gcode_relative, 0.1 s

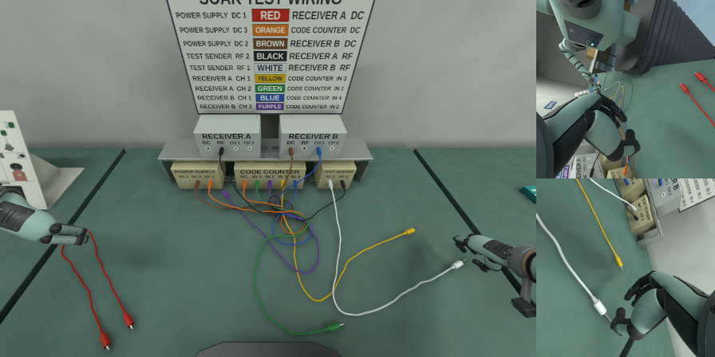R 355 -495 50, 13 -31 -94, 93 38 0, 8, tips 15 24 90, 15 55 92, 5 36 62. L 334 352 201, 32 -12 -94, 34 94 0, 8, tips 15 -25 90, 14 -55 92, 5 -36 62. Base. Head 0 39. Camera 150 0 553, 68 0 -73, 0 -100 0

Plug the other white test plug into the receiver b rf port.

T1 G91 G1 X-0.2 Y-0.2 Z-0.9
T2 G91 G1 X0.0 Y0.0 Z0.0 A0.0 B0.0 C0.0 S8.7
